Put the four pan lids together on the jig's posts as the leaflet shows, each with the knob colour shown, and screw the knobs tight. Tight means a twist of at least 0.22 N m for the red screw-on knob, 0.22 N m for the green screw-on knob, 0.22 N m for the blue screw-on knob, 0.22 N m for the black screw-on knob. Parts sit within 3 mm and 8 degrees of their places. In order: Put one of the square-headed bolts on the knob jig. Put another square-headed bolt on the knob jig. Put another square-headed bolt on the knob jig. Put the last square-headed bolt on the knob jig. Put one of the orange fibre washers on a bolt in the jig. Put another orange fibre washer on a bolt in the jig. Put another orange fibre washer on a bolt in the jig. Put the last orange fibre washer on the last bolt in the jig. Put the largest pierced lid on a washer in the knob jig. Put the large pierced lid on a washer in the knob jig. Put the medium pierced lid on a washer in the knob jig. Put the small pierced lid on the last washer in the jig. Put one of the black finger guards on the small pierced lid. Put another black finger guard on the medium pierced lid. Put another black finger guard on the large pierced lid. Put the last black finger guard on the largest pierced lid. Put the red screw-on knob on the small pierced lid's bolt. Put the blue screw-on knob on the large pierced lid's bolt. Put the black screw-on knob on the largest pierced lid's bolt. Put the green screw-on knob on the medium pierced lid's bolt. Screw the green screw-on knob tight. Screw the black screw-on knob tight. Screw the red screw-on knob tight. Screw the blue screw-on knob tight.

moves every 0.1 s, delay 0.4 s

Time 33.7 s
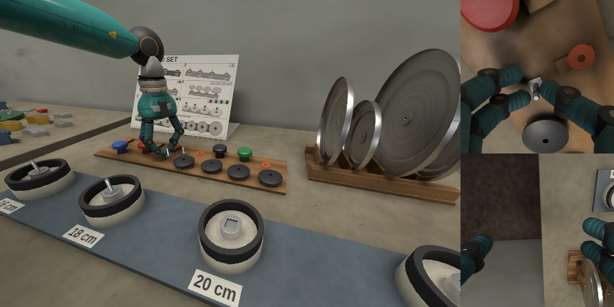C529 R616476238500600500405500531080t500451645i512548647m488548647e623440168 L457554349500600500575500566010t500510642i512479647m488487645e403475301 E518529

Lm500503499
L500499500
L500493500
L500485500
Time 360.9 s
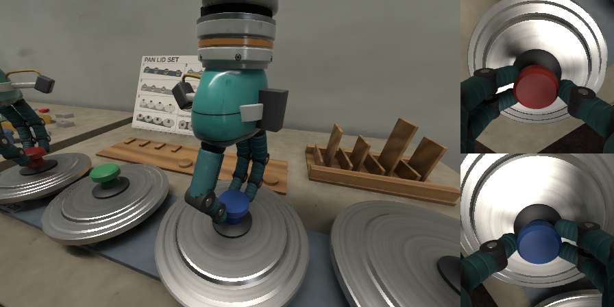C529 R502539287499600500565501576031t500475645i512523646m488525646e553432264 L404540318500600500533500406032t500525645i512476647m488477647e367446262 E519529

R500502499499548500500e481490493 L500500500500511500500
R500502499500530500500
hold
hold
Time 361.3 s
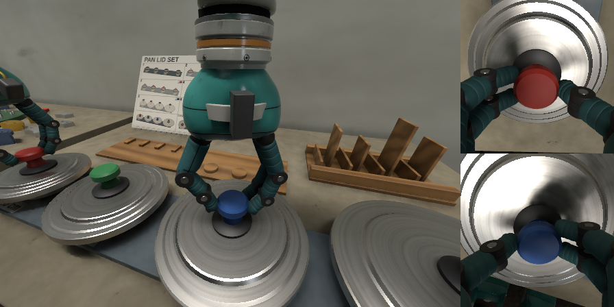C529 R502539287499600500600501505031t500476645i512523646m488525646e545426261 L404540318500600500460500408032t500525645i512476647m488477647e367446262 E519529

hold
R500500500500500500500
hold
hold
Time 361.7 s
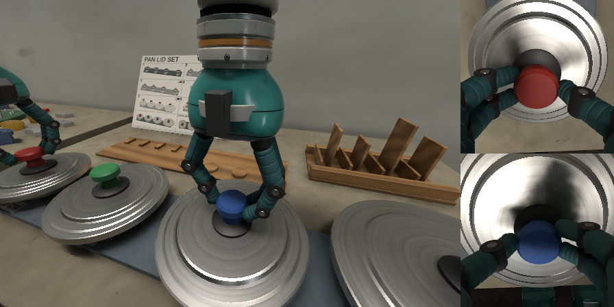C529 R502539287499600500595501468031t500475645i512523646m488525646e540423259 L404539318500600500456500410032t500525645i512476647m488477647e367446262 E519529

hold
R499501499500498500500t500509498i500494499m500492498 L500501500500498500500t500491498i500507498m500507498
R499502499500493500500t500502500i500499500m500499500 L500501500500493500500t500499500i500501500m500501500
R499502499500475500500t500499500i500501500m500501500 L500500500500475500500t500501500i500499500m500499500
R500501499500457500500t500498500i500502500m500503500 L500501500500456500500t500502500i500497500m500497500
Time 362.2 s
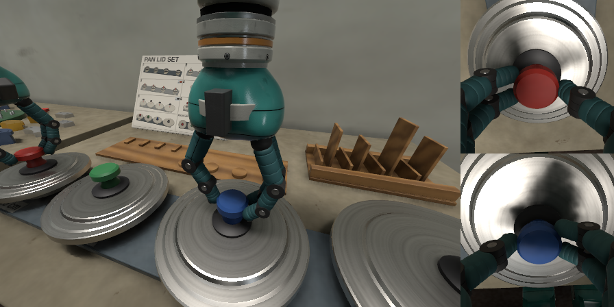C529 R502539287499600500595501468031t500475645i512523646m488525646e540423259 L404539318500600500456500410032t500525645i512476647m488477647e367445262 E519529

R500501499500449501500t500497500i500503500m500504500e519512508 L501501500500447500500t500503500i500496500m500497500
R500500499501449501500t500497500 L501500500500447500500t500503500i500496500m500497500
R500500500501449501500i500502500m500501500 L500500500501446500500i500497500m500497500
R501500500500448501500i500502500e517513506 L500500501501446500500
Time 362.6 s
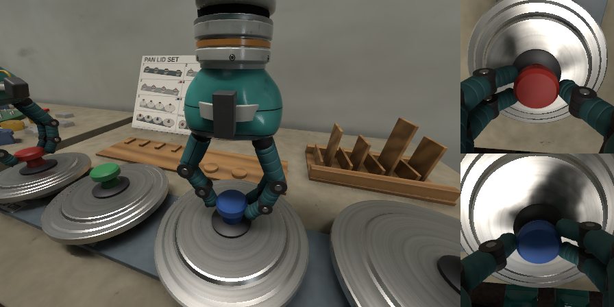C529 R502539287500600500600500494034t500474646i512525646m488526646e541424260 L404539318500600500482500402035t500527645i512475647m488475647e367446262 E519529

R501500500500448501500t500499500i500502500 L500500501500446499500
R501499500501449501500t500499500m500501500 L500500501500446499500
R501500500501448501500e513513504 L500500500501445500500
R501500500501448500500i500501500 L501500500501445500500
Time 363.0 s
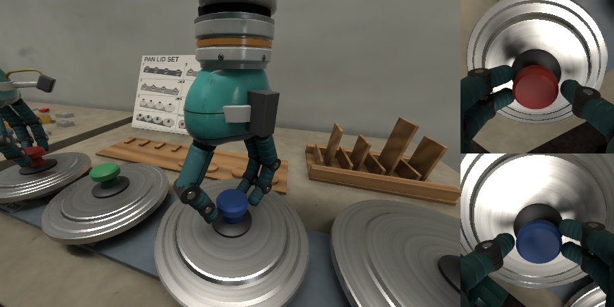C529 R502539287499600500575501566040t500471646i512527646m488529646e550429263 L404540318499600500560500420041t500530645i512471647m488472647e367446263 E519529

R500500500501448500500 L500500501500445500500
R500501500500448501500e509513504 L500501501500446500500
R501500501500449501500 L500500501500447500500
R501500501501448501500e508510502 L500500500500446500500
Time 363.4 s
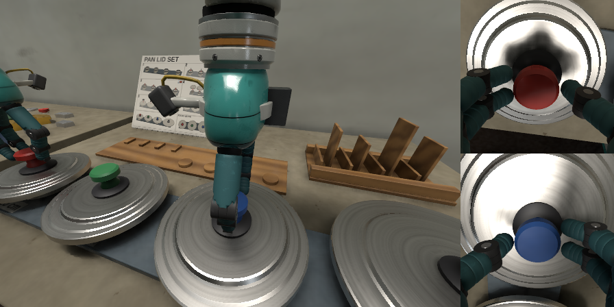C529 R502539286499600500506500600042t500470646i512529646m488530646e556435264 L404540318500600500599500489042t500530645i512471647m488471647e367446263 E519529

R500500500501448501500 L500500500501445500500
R500500500500449500500 L499500500501446500500
R500500501500448500500e504509502 L499500500500446499500
R500500501501448501500 L499500500500446499500
